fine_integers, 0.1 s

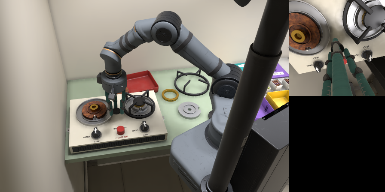R 504 191 121, 1 0 -100, 13 -99 0, 38. Base. Camera -287 565 987, 62 -41 -67, -54 -84 1
50427,19075,12070,-31332,-2108,-228,3796,0,0,0

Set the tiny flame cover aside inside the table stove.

49301,18256,9270,-31363,-2110,-57,2867,-4,-2,-1
